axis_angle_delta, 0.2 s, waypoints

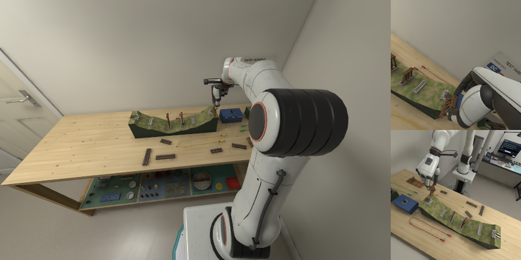R 691 -47 255, -1 0 -100, 100 0 -1, 23, tips 22 37 177, 22 97 178, 9 64 89, -14 61 79, -31 59 72. Base. Camera 22 148 726, 69 -7 -72, -10 -99 0

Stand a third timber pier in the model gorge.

position: 2.2 5.0 -0.3; rotation: 0.57 -0.79 0.23 0.6; gripper: 0.7; thumb: 0.1 1.0 -0.2; index: 0.1 -1.0 -0.2; middle: 0.0 -0.1 0.1; ring: 0.0 0.0 0.0; little: 0.1 0.0 0.0
base: 0.0 0.0 0.0
